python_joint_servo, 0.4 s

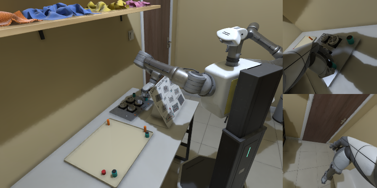R joints -14 84 52 128 90 -91 31, 427 -523 362, 0 0 -100, 100 0 0, 104, tips 9 -10 133, 25 112 135, 7 113 135, -11 113 131. L joints 94 41 -115 80 -92 85 -32, 624 250 40, 0 0 -100, 5 -100 0, 20, tips 15 -31 134, 26 -67 135, 7 -69 135, -11 -46 60. Torso joints 667. Base. Camera -539 856 819, 78 -38 -49, -46 -89 -5
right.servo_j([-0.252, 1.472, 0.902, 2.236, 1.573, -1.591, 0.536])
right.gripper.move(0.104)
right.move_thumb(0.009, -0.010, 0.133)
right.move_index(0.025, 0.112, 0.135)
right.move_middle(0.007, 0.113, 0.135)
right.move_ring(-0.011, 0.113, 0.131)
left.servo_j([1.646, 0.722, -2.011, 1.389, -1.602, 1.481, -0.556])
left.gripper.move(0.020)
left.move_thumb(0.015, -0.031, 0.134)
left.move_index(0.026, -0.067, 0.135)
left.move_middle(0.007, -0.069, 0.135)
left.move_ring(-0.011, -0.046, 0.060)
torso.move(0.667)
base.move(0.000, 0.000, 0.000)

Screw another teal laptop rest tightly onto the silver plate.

right.servo_j([-0.252, 1.474, 0.899, 2.235, 1.572, -1.589, 0.536])
left.servo_j([1.617, 0.703, -1.992, 1.296, -1.506, 1.549, -0.462])
left.gripper.move(0.024)
left.move_thumb(0.015, -0.029, 0.134)
left.move_index(0.026, -0.070, 0.135)
left.move_middle(0.007, -0.072, 0.135)
left.move_ring(-0.011, -0.045, 0.061)
